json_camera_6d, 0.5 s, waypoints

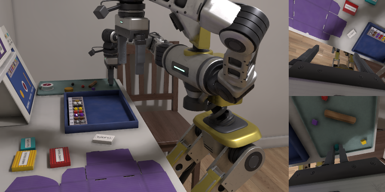R -155 -69 1492, -3 94 33, -24 -33 92, 14. L -36 -83 829, -2 94 33, -40 -31 86, 110. Base. Camera 456, 2 -94 -33
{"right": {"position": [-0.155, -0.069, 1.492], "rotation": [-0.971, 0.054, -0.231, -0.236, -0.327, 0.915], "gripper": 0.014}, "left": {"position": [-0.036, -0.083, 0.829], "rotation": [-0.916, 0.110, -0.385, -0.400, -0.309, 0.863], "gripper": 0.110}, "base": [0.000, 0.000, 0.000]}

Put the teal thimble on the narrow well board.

{"right": {"position": [-0.192, -0.084, 1.420], "rotation": [-0.971, 0.054, -0.231, -0.236, -0.326, 0.915], "gripper": 0.001}, "left": {"position": [-0.036, -0.083, 0.828], "rotation": [-0.916, 0.110, -0.385, -0.400, -0.309, 0.863], "gripper": 0.110}, "base": [0.000, 0.000, 0.000]}
